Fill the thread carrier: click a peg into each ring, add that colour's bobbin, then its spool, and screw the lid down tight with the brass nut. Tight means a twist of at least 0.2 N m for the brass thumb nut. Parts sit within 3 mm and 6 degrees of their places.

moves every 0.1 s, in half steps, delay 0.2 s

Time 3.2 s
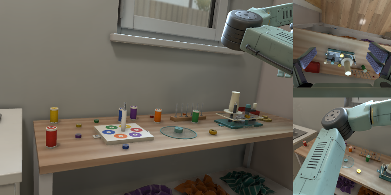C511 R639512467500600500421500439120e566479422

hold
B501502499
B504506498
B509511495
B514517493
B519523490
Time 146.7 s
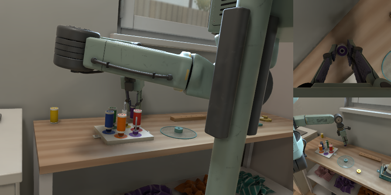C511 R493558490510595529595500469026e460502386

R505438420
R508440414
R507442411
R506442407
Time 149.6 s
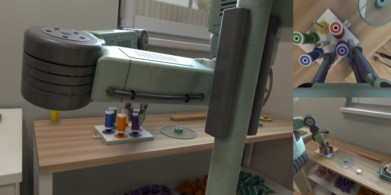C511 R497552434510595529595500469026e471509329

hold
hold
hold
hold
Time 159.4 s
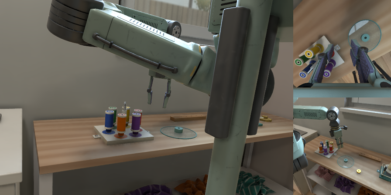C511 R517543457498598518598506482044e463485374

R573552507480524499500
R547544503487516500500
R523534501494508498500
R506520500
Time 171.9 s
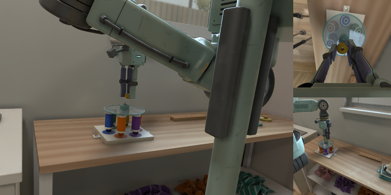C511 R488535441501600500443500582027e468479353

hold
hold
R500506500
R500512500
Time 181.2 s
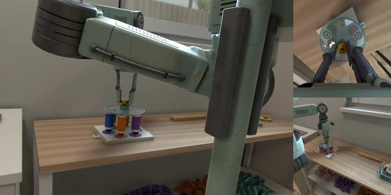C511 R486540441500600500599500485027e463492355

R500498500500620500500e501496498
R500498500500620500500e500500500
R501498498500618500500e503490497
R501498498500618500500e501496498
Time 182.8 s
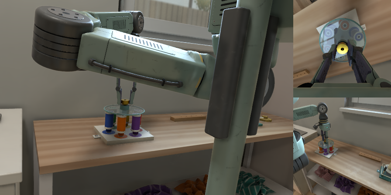C511 R486540441500600500400500495027e462499356

R498500499500490500507
R498500499500452500500
R499500502500410500500
R500500500499388502500
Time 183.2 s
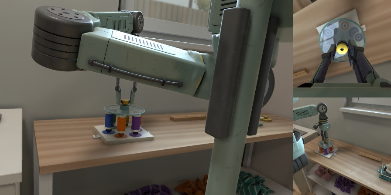C511 R486540441500600500401500489034e462498356

R500500500500382500500
R500500500500380500500e516450487
R500500500500384500500
R500498500500382500500
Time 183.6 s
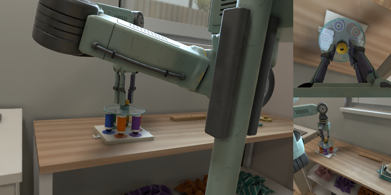C511 R486540441500600500437500423034e464491355

R500500500500384500500e511472493
R500500500500380500500e505484497
R500500500500380500500e501496498
R500500500500380500500e501498498
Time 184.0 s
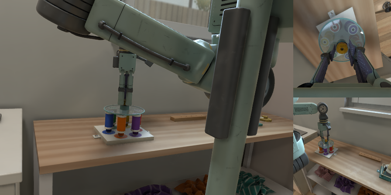C511 R486540441500600500514500401034e467482353

R500500500500382500500e496512499
R500500500500382500500e500500500
R500500500500380500500e497506500
R500500500500380500500e503494500
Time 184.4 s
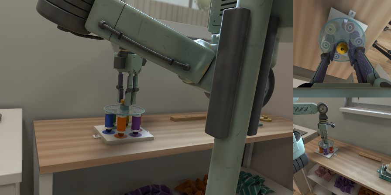C511 R486540441500600500583500444034e467482353

R500500500500384500500e499504502
R500500500500384500500e503494500
R500500500500384500500e499504502
R500500500499380502500e503492500
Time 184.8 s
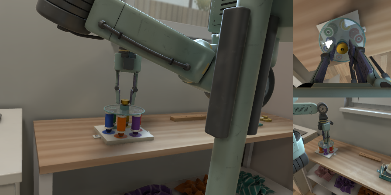C511 R486540441500600500597500524034e467482353

R500500500500380500500e499504502
R500500500500382500500e500500500
R500500500500380500500e497506500
R500500500500382500500e500500500
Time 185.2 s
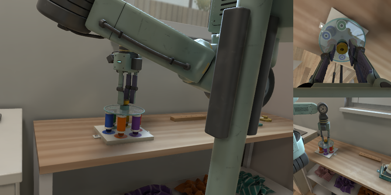C511 R486540441500600500547500588034e467481353

R500500500500380500500e499504502
R500500500500382500500
R500500500500388500500e514468496
R500500500500430500500
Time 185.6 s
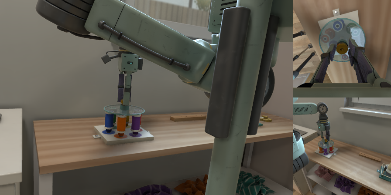C511 R486540441500600500466500594034e467482353

R500500500500470500500
R500500500
R500500500500500500485
hold
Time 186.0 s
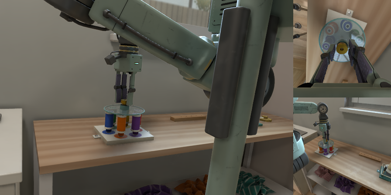C511 R486540441500600500430500572034e469477352

hold
hold
hold
hold
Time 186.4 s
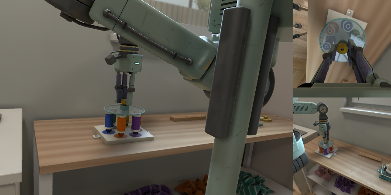C511 R486540441500600500430500572028e469477352

R499500502500508500500
R499500502500546500500
R499500502500590500500
R499500502500616500500
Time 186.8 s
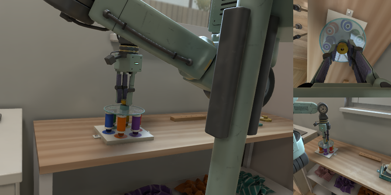C511 R486540441500600500434500575027e469478352

R499500502500620500500e478556507
R499498502501620498500
R499498502501622498500
R499498502500620500500
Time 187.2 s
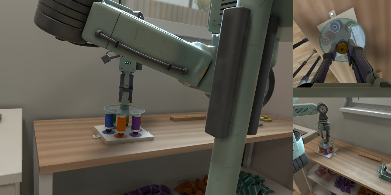C511 R486540441500600500505500600027e466486354

R500498503500620500500e495514506
R502498501501618498500e500500500
R502498501501618498500e504488495
R502498501501620498500
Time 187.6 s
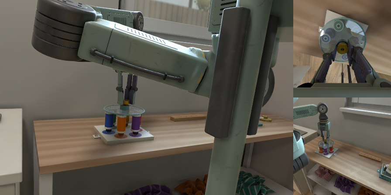C511 R486540441500600499577500563027e463494355

R500498500501620498500e501498498
R500498500501620498500e500502500
R500498500500618500500e501494498
R500498500500620500500e500500500
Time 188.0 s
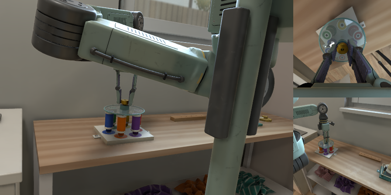C511 R486540441500600500599500485027e463493355

R501498498500620500500e501496498
R501498498500618500500e501496498
R501498498500618500500e499504502
R501498498500620500500e501496498
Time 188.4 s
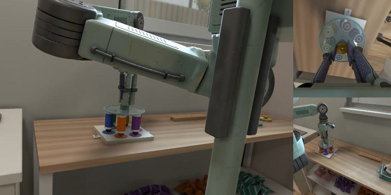C511 R486540441500600500555500416027e463493355

R500498500500618500500
R498498499500618500500e501498498
R498498499500620500500e500502500
R498498499500618500500e504486495
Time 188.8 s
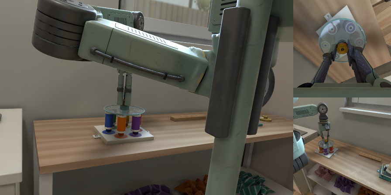C511 R486540441500600500475500403027e463494355

R498498499500618500500e500500500
R498498499500620500500
R498498499500612500500
R498498499500572500500
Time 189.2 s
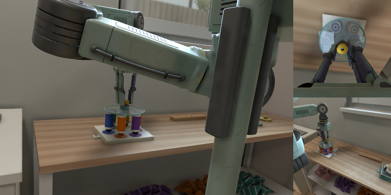C511 R486540441500600500411500454027e463493355

R497498500500528500500
hold
hold
R497498500500500500510
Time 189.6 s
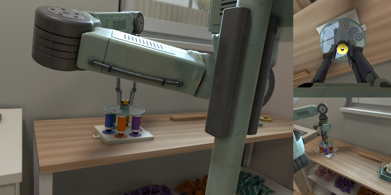C511 R486540441500600500400500495027e462498356

R497500500500492500507
R497500500500452500500
R500500500500410500500
R501500498500386500500e513454488
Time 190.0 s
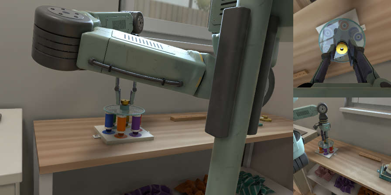C511 R486540441500600500400500490034e462498356

R503500500500380500500
R500500500500384500500
R499500502500382500500
R500500500500382500500
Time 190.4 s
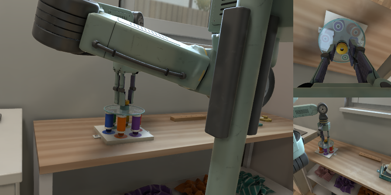C511 R486540441500600500437500423034e464490354

R500498500500380500500e510474495
R500498500500380500500e508480497
R500500500500382500500e498504499
R500500500500382500500e501498498
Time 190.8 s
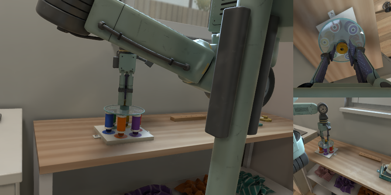C511 R486540441500600500514500401034e467482353

R500500500500382500500e497506500
R500500500500380500500e504492498
R500500500500380500500e500502500
R500500500500382500500e503494500
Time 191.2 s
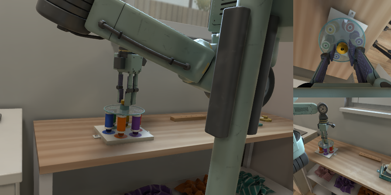C511 R486540441500600500583500444034e467482353

R500500500500382500500e498504499
R500500500499380502500e498502499
R500500500500382500500e496510502
R500500500500382500500e500498500
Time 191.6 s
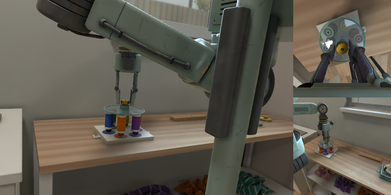C511 R486540441500600500597500524034e467481353

R500500500500382500500e500500500
R500500500500380500500e503494500
R500500500500380500500e500502503
R500500500500380500500e502496501
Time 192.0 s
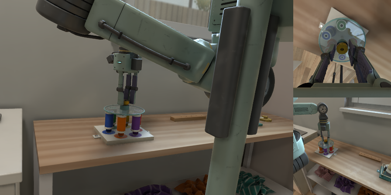C511 R486540441500600500548500588034e467482353

R500500500500380500500e499504502
R500500500500380500500
R500500500500388500500e507484498
R500500500500430500500
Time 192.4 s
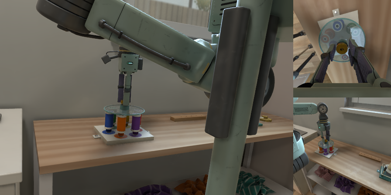C511 R486540441500600500467500594034e467482353

R500500500500470500500
hold
R500500500500500500485
R500500500
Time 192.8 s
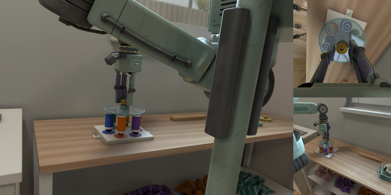C511 R486540441499600500431500572034e468479353

hold
hold
hold
hold
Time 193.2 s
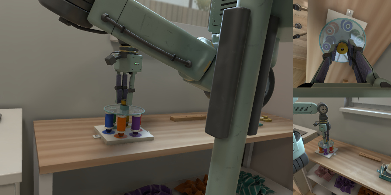C511 R486540441500600500431500572028e468479353

R499500502500508500500
R499500502500546500500
R499500502500590500500e482544506
R499500502500614500500
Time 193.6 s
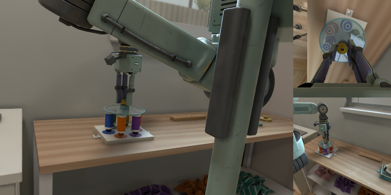C511 R486540441500600500434500575027e468479353

R499500502500618500500
R499500502501618498500
R499498502501618498500
R499498502500618500500e495514503
